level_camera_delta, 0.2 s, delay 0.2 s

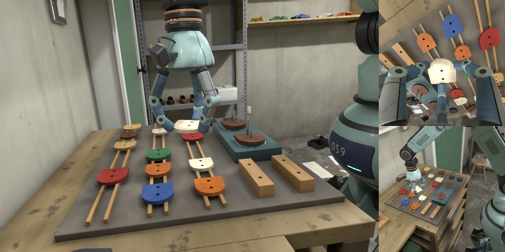R -8 112 413, -1 100 0, -63 -1 78, 53, tips 0 -35 147, 30 17 146, -30 17 146. Base. Camera 229, -2 28 96, 100 7 0

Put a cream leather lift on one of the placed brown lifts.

R577500554500474498485t500516495i481487493m520489493 B500500500
